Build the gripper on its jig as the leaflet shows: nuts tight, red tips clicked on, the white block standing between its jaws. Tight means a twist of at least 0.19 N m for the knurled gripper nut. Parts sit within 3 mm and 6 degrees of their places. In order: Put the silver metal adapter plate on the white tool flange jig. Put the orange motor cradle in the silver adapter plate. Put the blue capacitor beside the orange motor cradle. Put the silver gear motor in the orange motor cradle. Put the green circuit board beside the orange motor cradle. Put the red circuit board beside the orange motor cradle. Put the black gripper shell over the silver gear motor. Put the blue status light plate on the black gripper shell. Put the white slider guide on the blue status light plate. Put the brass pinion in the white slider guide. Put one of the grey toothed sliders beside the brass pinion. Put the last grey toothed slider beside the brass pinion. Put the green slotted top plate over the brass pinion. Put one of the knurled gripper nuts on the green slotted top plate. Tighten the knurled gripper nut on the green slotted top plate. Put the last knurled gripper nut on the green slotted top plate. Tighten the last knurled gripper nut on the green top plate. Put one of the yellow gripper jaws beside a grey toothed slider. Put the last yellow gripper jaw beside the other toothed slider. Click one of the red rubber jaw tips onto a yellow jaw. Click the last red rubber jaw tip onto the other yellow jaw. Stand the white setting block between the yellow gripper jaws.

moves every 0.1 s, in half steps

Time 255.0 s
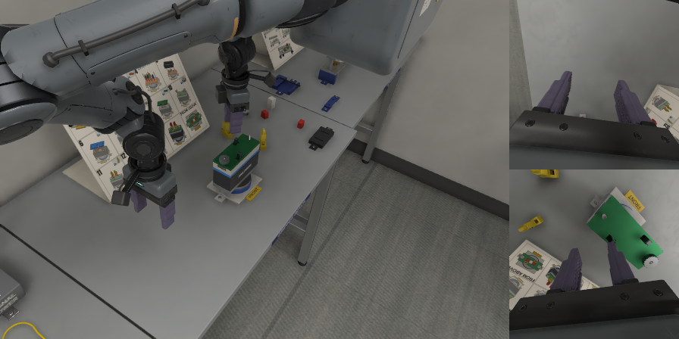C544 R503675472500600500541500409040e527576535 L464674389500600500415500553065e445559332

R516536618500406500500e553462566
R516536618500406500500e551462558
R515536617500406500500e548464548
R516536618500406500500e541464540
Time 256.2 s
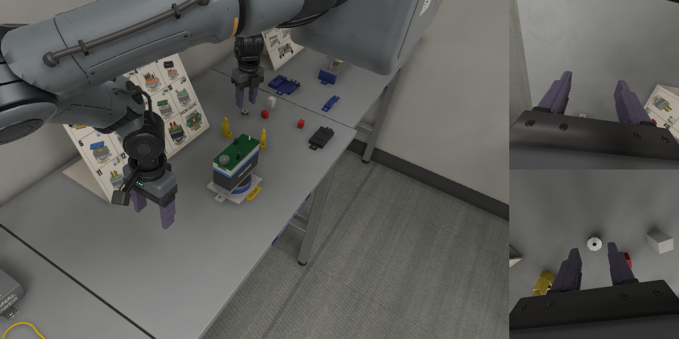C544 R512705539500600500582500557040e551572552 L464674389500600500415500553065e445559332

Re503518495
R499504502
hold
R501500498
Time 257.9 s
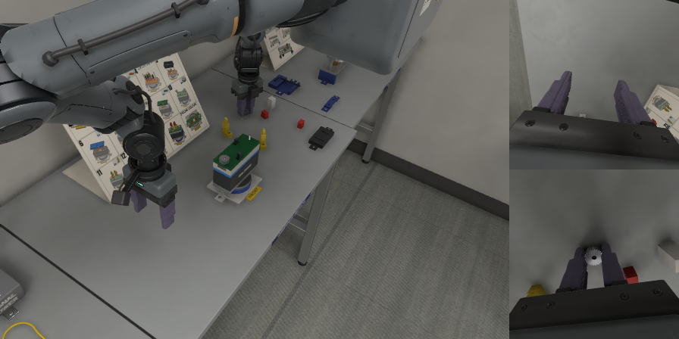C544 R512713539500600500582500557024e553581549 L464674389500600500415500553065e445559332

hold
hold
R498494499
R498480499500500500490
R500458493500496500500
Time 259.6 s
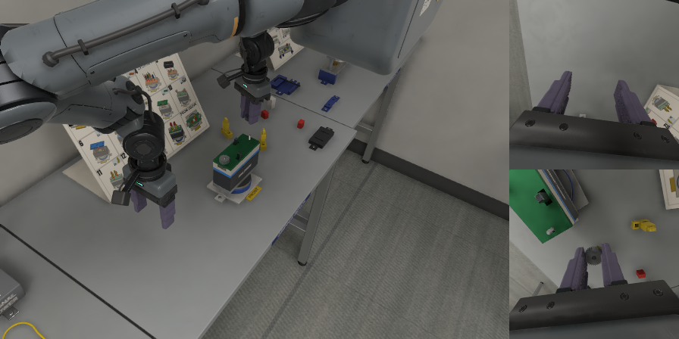C544 R514677482499600500431500572024e532566543 L464674389500600500415500553065e445559332

R505472409501442498500
R503484427498464499500
R502504452498482499500
R500514477
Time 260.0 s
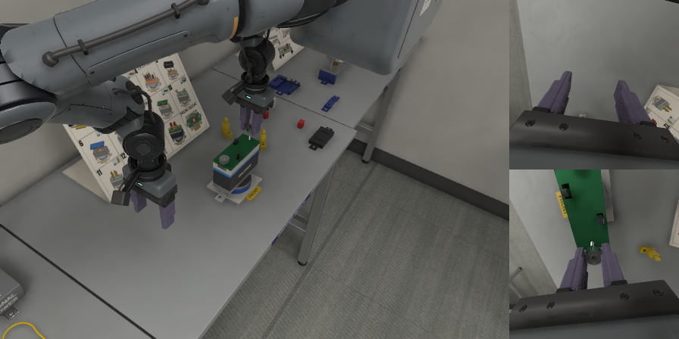C544 R514676468500600500416500554024e520567532 L464674389500600500415500553065e445559332

R499508490
hold
hold
hold
R500502500
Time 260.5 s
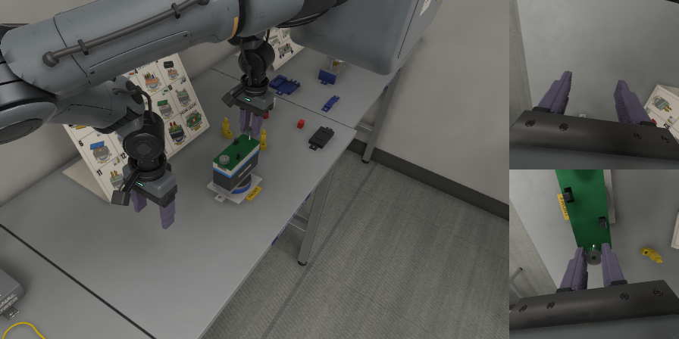C544 R514676467500600500416500554024e520568531 L464674389500600500415500553065e445559332

R500504500502500501500
R500506500
R500506500
R500508500
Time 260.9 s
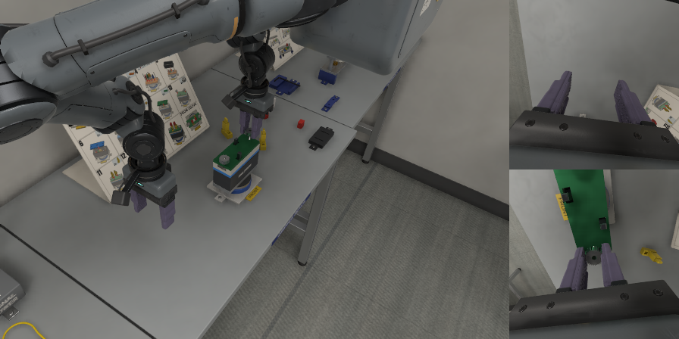C544 R514677467500600500416500554024e520569530 L464674389500600500415500553065e445559332

R500510500
R502510501
R502508501
R500508500
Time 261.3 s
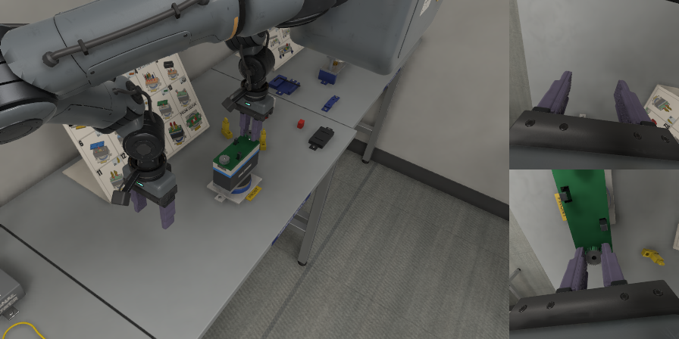C544 R514680467500600500416500554024e520570530 L464674389500600500415500553065e445559332

R500508500
R500506500
hold
R500502500
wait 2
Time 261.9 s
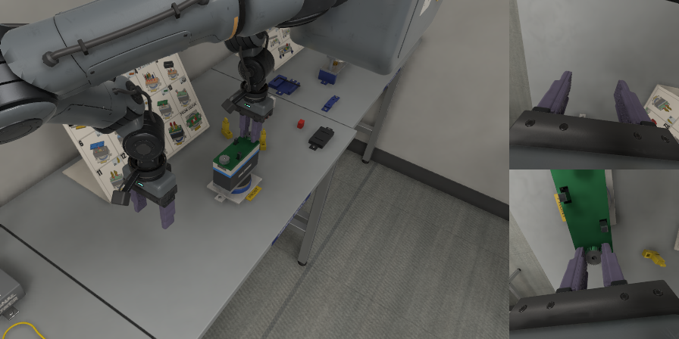C544 R514680467500600500416500554024e520571530 L464674389500600500415500553065e445559332

R500502500500548500500
R500502500500594500500e523526512
R500502500500610500500
R500502500500612500500
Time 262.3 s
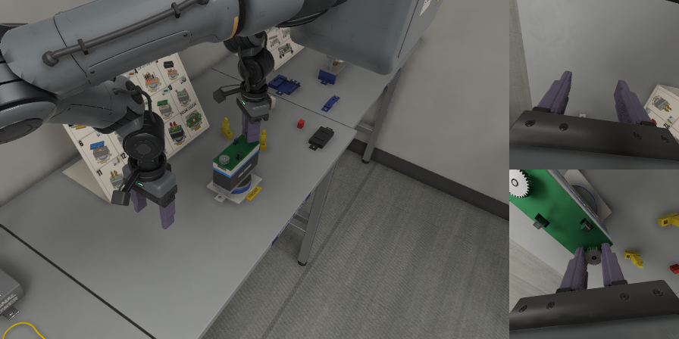C544 R514681467500600500467500594024e524576532 L464674389500600500415500553065e445559332

R500502500500612500500
R500502500500612500500
R500502500500612500500e526530504
R500502500500612500500
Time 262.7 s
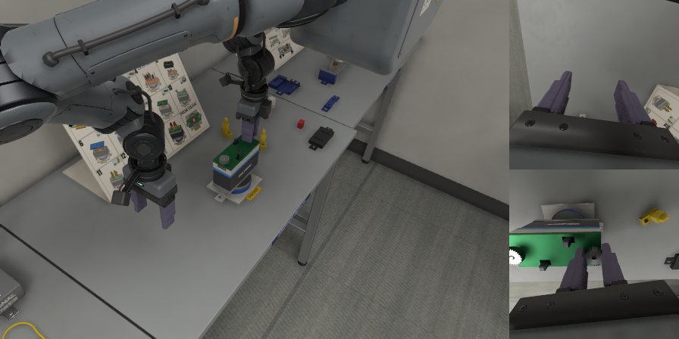C544 R514681467500600500549500587024e531583534 L465674389500600500415500553065e445559332

R500502500500612500500
R500502500500612500500
R500502500500612500500e515518498
R500502500500612500500e504504498
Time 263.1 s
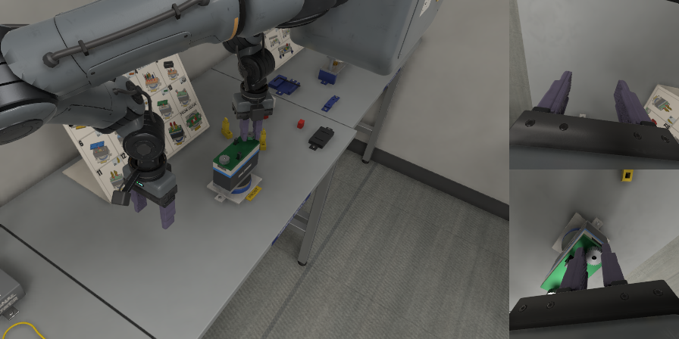C544 R514681467500600500598500521024e536588534 L465674389500600500415500553065e445559332

R500502500500612500500e499500497
R500502500500612500500e499502497
R500502500500610500500e501502498
R500502500500610500500e501502498
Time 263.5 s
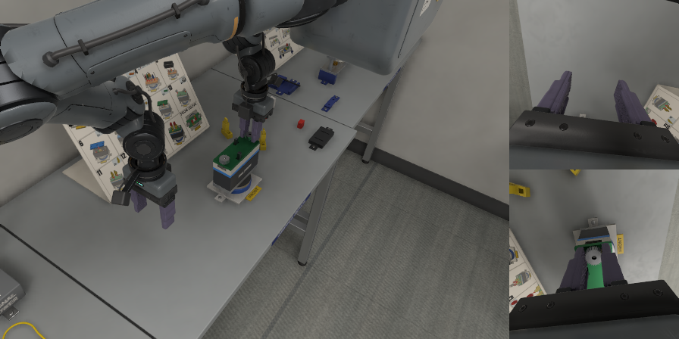C544 R514681467500600500580500440024e536588534 L464674389500600500415500553065e445559332

R500502500500612500500e501502498
R500502500500612500500e500502500
R498504499500612500500
R498504499500612500500e520522498
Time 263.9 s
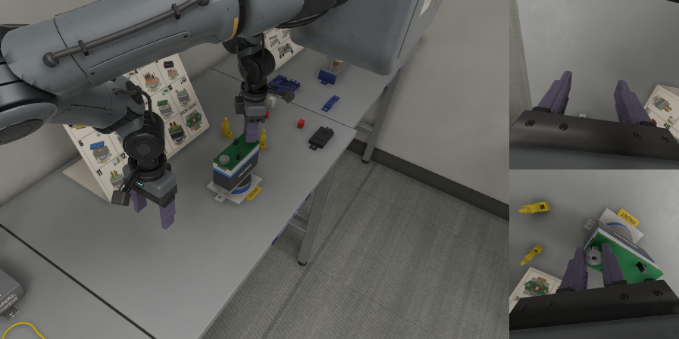C544 R514681467500600500507500400024e537590534 L465674389500600500415500553065e445559332

R498504499500610500500
R500504500500602500500
R500504500500564500500
R500504500500522500500
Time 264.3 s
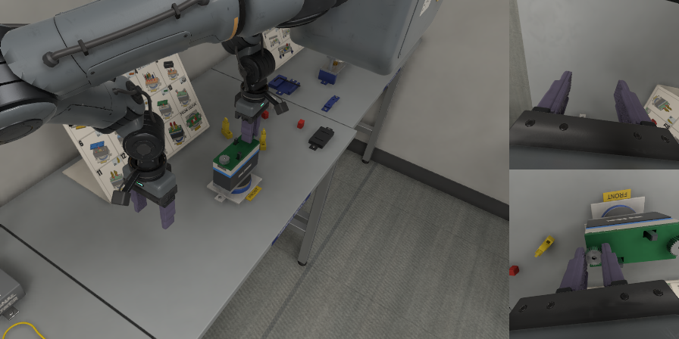C544 R514681467500600500450500413024e542594533 L464674389500600500415500553065e445559332

R500504500500504500500
hold
R500504500500498500510
R500502500500496500508
R498500499500492500500
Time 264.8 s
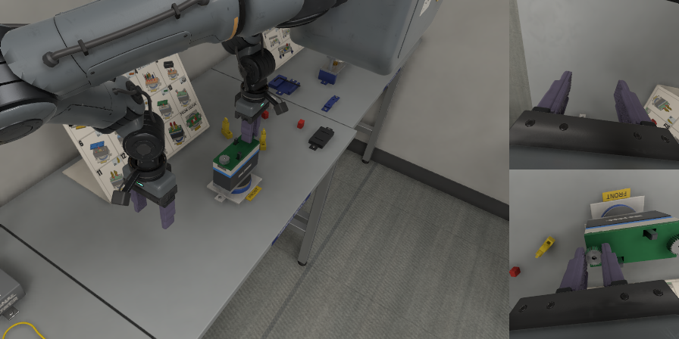C544 R514681467500600500450500414028e542594533 L464674389500600500415500553065e445559332

R498500499500480500500e491488504
R500498500500464500500e480476506
R499498502500430500500
R500500500500400500500e472470506
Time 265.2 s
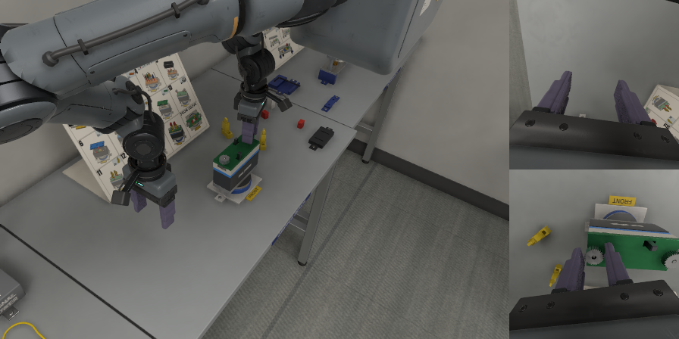C544 R514681467500600500479500402032e538591534 L464674389500600500415500553065e445559332

R501500498498388499500
R500500500500384500500
R500500500500384500500e471470498
R500500500500384500500
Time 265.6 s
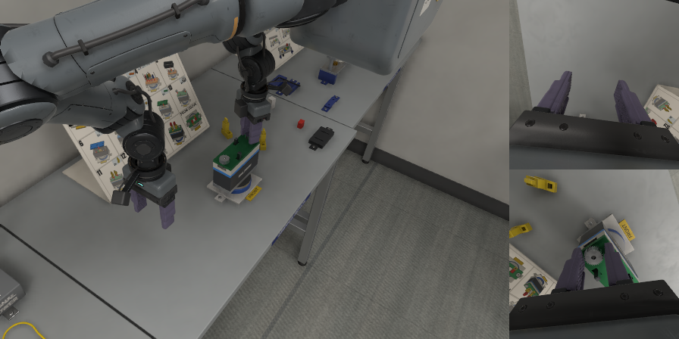C544 R514681467500600500561500421032e532584534 L465674389500600500415500553065e445559332

R499500502500384500500e480478497
R502500501500384500500
R500500500500384500500
R498500499500384500500
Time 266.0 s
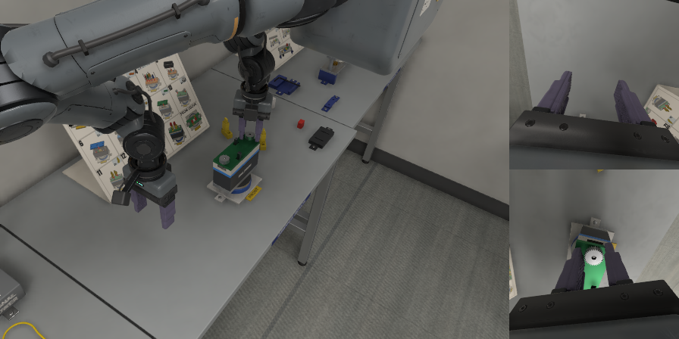C544 R514681467500600500600500498032e527579533 L465674389500600500415500553065e445559332

R500500500500386500500e466464486
R500498500500384500500
R500498500500384500500
R500500500500384500500
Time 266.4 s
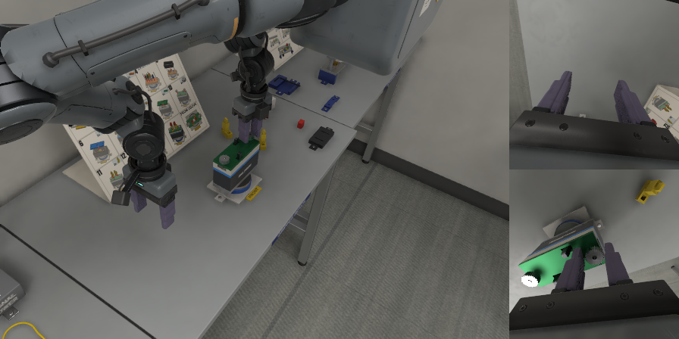C544 R514681467500600500565500576032e520571530 L464674389500600500415500553065e445559332

R500500500500384500500e491488495
R500500500500384500500e497496498
R502500501500386500500e500500500
R500500500500384500500e498498499
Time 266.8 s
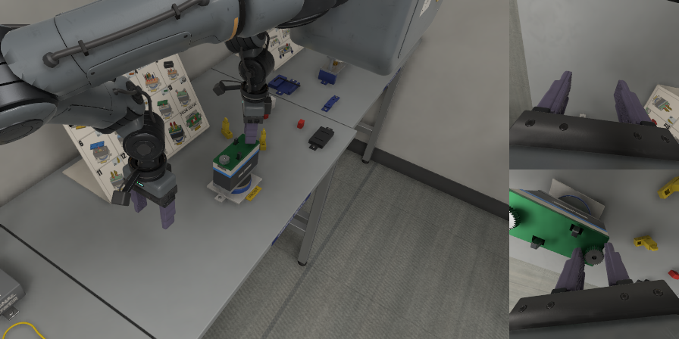C544 R514681467500600500483500598032e518569529 L465674389500600500415500553065e445559332

R500500500500384500500e498498496
R497500501500384500500e502500501
R499500502500384500500e498496499
R500500500500384500500e497496498
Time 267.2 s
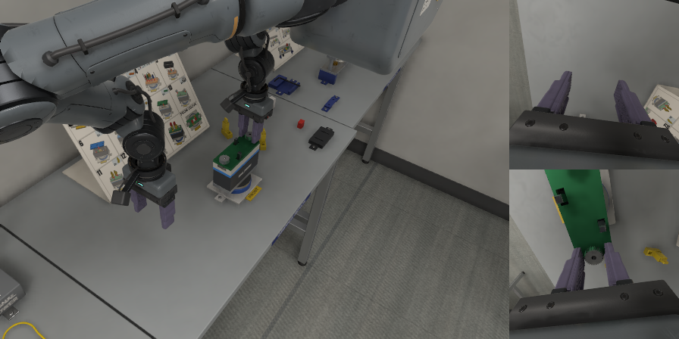C544 R514681467500600500413500549032e518568528 L464674389500600500415500553065e445559332

R501500498500384500500e502502504
R500500500500386500500e498496499
R500500500500386500500
R498500499500384500500
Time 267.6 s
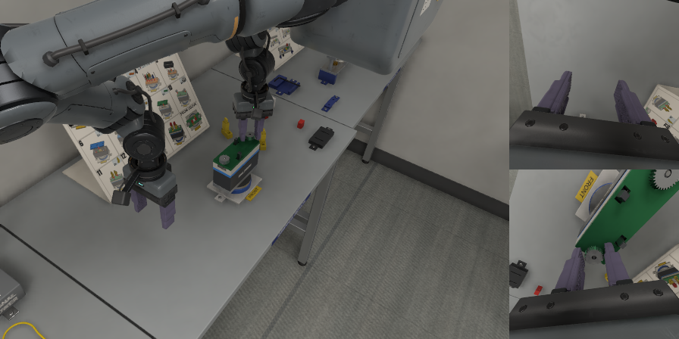C544 R514681467499600500407499464032e516566527 L465674389500600500415500553065e445559332

R500500500500384500500
R502500501500392500500
R502500501501432498500
hold
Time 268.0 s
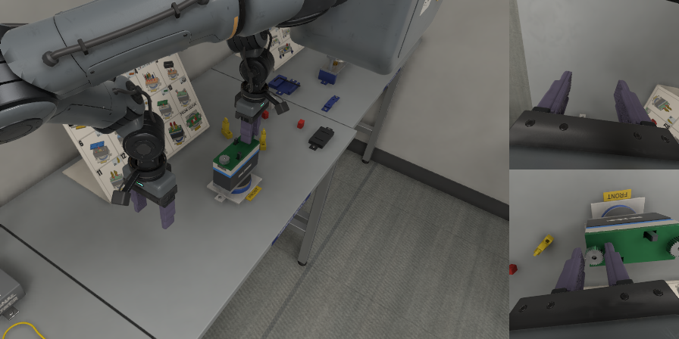C544 R514681467500600500455500411032e511559522 L464674389500600500415500553065e445559332

hold
hold
R500500500500502500486
R500500500500506500500
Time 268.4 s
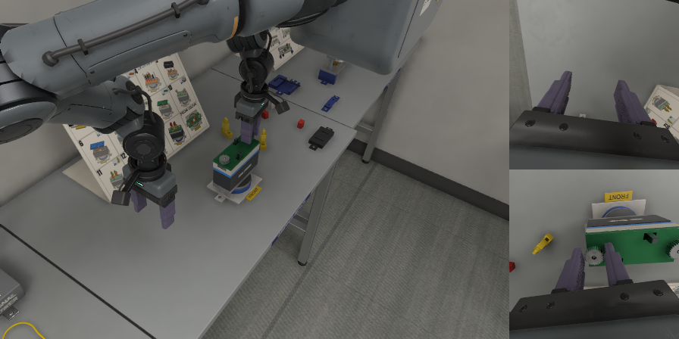C544 R514681467500600500455500411032e510559522 L464674389500600500415500553065e445559332

R500500500500518500500
R500500500500536500500
R500500500500570500500
R499500497499600502500
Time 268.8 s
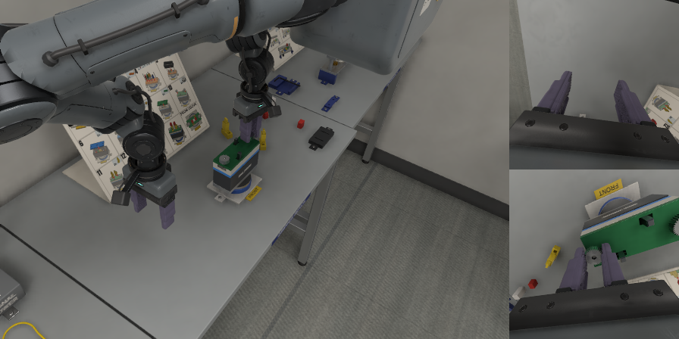C544 R514681467500600500423500436024e513562524 L464674389500600500415500553065e445559332

R498500499499612502500e549558539
R500500500500616500492
R500500500500616500500
R500500500499616502500
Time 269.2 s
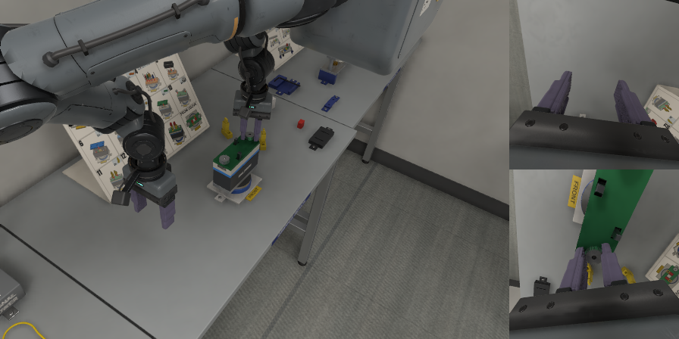C544 R514681467500600500402500518024e522573531 L464674389500600500415500553065e445559332

R500500500499616502500
R498500499500616500500
R498500499500614500500
R500500500500614500500e523524505
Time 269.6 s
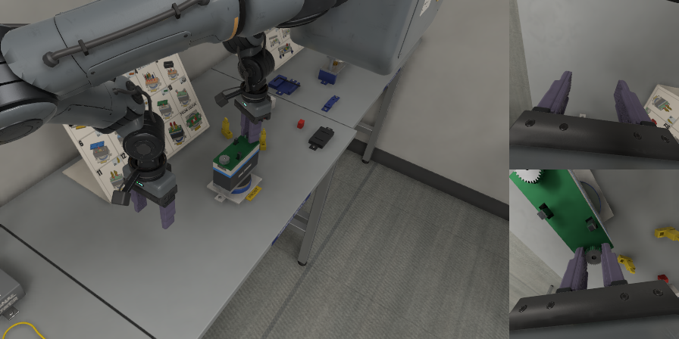C544 R514681467500600500451500587024e529581533 L465674389500600500415500553065e445559332

R500500500500616500500
R500500500500616500500e521524504
R500500500500616500500
R500500500500616500500
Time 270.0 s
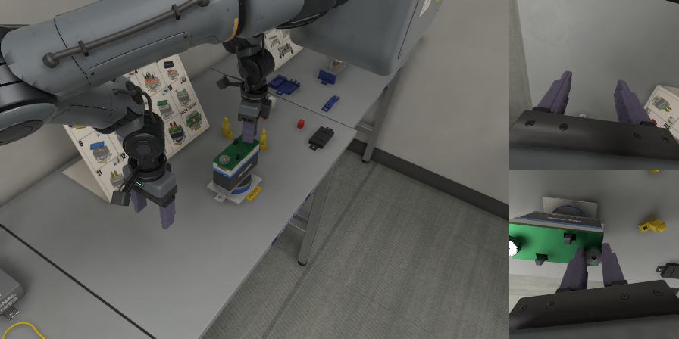C544 R514681467500600500537500593024e534586534 L464674389500600500415500553065e445559332

R500500500500616500500e517516499
R500500500500614500500e498498499
R500500500500616500500e498500499
R500500500500616500500e498500499
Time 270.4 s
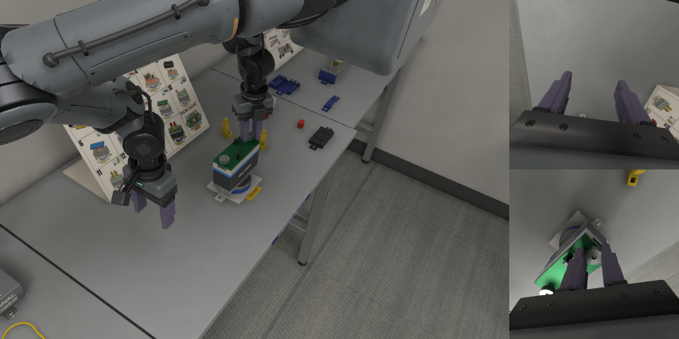C544 R514681467500600500595500531024e536588534 L465674389500600500415500553065e445559332

R500500500500616500500e501500498
R500500500500616500500e497496498
R500500500500616500500e503502499
R500500500500614500500e500502500
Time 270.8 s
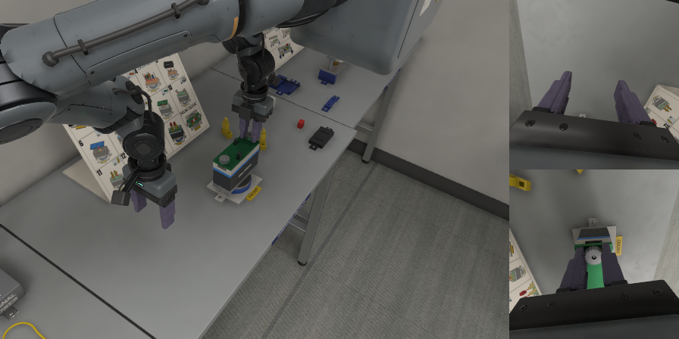C544 R514681467500600500584500446024e536588534 L464674389500600500415500553065e445559332

R500500500500616500500e503504499
R500500500500616500500e500500500
R500500500500616500500
R500500500500616500500e518520497
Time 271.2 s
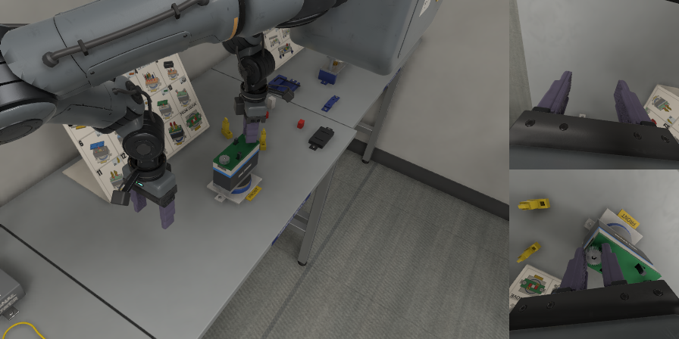C544 R514681467500600500512500401024e537589534 L464674389500600500415500553065e445559332

R500500500500616500500
R500500500500608500500
R500500500500566500500
R500500500500522500500
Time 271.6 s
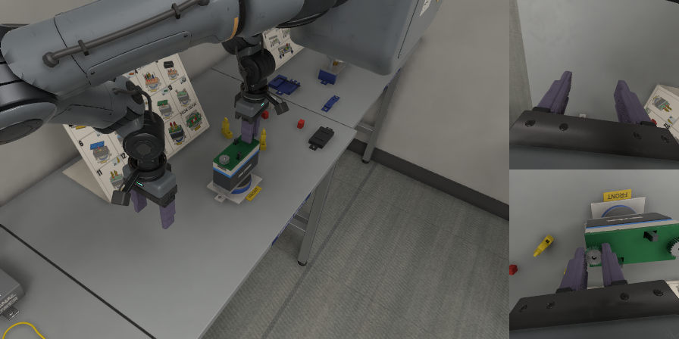C544 R514681467500600500451500413024e542594533 L464674389500600500415500553065e445559332

hold
hold
R500500500500498500510
R500500500500494500508
R500500500500480500500
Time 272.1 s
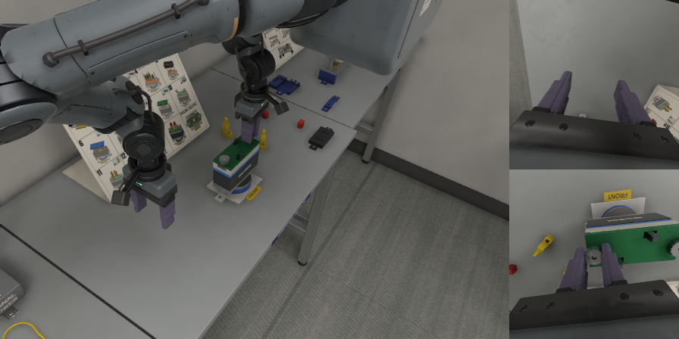C544 R514681467500600500455500411024e542594533 L464674389500600500415500553065e445559332

R500500500500464500500e487488502
R500500500500432500500
R498500499500400500500
R500500500500386500500e473472502
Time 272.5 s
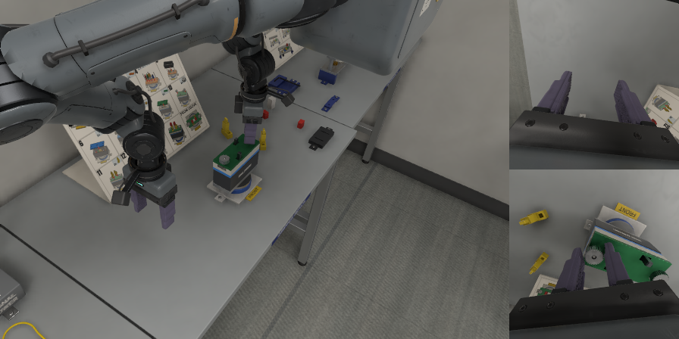C544 R514681467500600500512500401032e538591534 L464674389500600500415500553065e445559332

R500500500500384500500
R500498500500386500500
R503500499501386498500e471470498
R500500500500384500500
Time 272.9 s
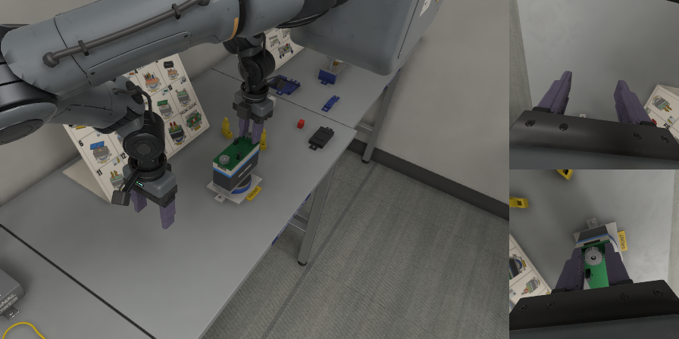C544 R514681467500600500584500446032e532584534 L465674389500600500415500553065e445559332

R497500501500384500500
R499500502500386500500e469466493
R500500500500386500500
R500498500500384500500
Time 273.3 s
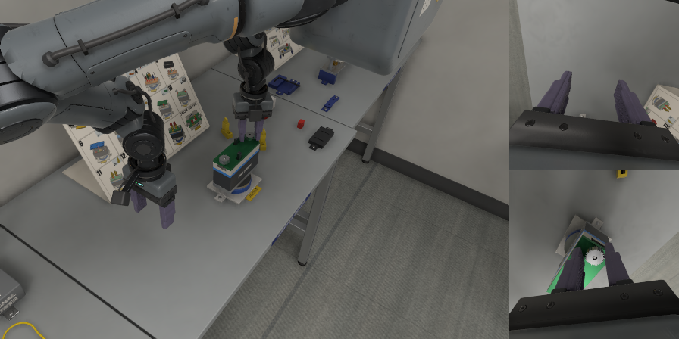C544 R514681467500600500595500531032e526577532 L464674389500600500415500553065e445559332

R503498499501384498500e467466484
R500500500500386500500
R498500499500386500500e480476490
R500500500500384500500e489486495
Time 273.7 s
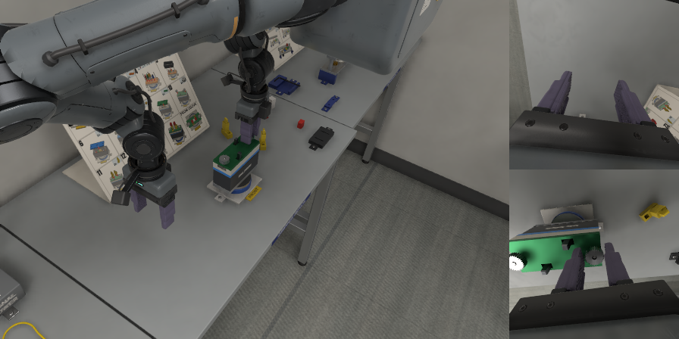C544 R514681467500600500537500593032e520571529 L464674389500600500415500553065e445559332

R500500500500384500500e497496501
R502500501500384500500e500500500
R500500500500386500500e498496499
R500500500500386500500e500498500
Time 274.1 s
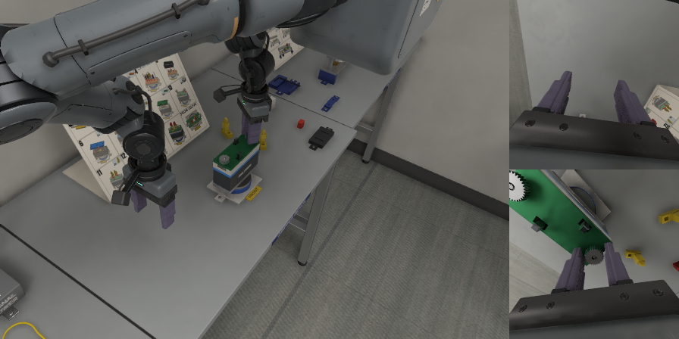C544 R514681467500600500451499587032e519570529 L464674389500600500415500553065e445559332

R500500500500384500500e500498500
R500500500500384500500e500500500
R498500499500386500500e500500500
R500500500500386500500e498498499
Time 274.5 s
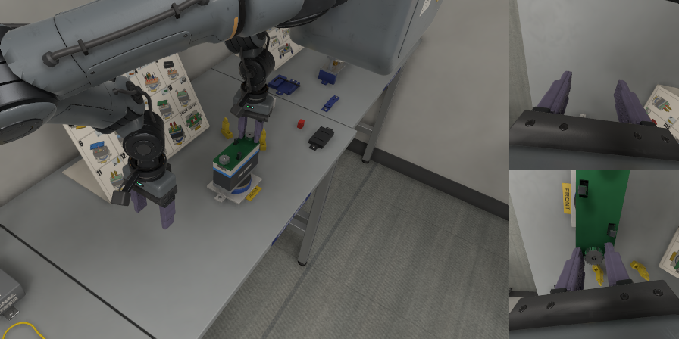C544 R514681467499600500402499518032e519570529 L465674389500600500415500553065e445559332

R500500500500384500500e500500500
R500500500500384500500
R500500500500384500500
R498498499500384500500
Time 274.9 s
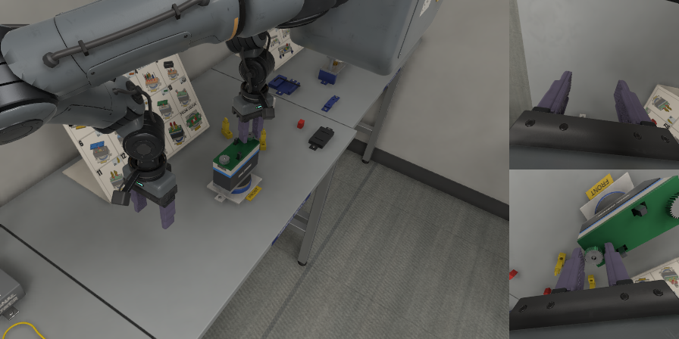C544 R514681467499600500424499435032e516566527 L464674389500600500415500553065e445559332

R500498500501394498500
R502500501500434500500e477470476
hold
hold
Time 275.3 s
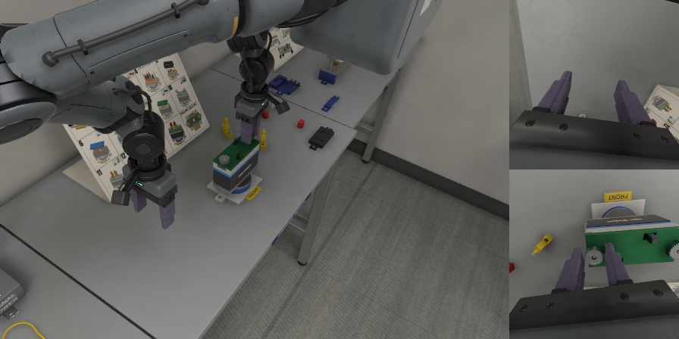C544 R514681467499600500455499411032e511560523 L464674389500600500415500553065e445559332

R500500500501500498500
hold
R498500499500500500500
R500500500500500500486
R500500500500502500500
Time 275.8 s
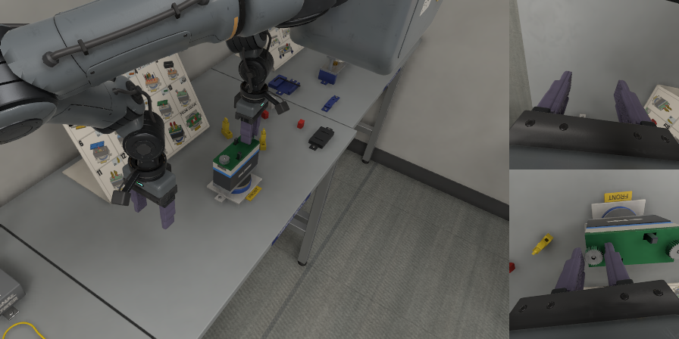C544 R514681467500600500456500410032e511560522 L465674389500600500415500553065e445559332

R500500500500508500500
R500500500500520500500
R500500500500536500500
R500500500500568500500
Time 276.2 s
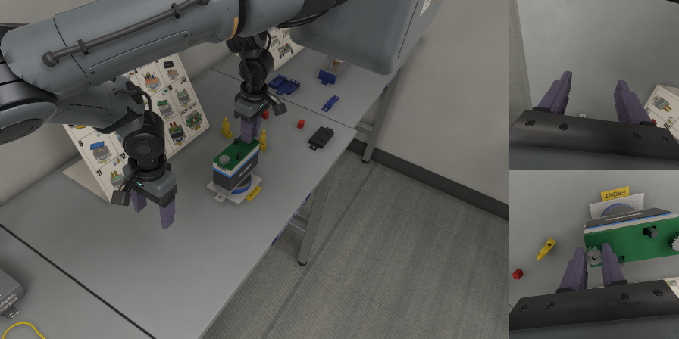C544 R514681467500600500442500418024e512562524 L464674389500600500415500553065e445559332

R500500500500600500492e532538529
R500500500500614500500e550558538
R500500500500614500500
R500500500499614502500
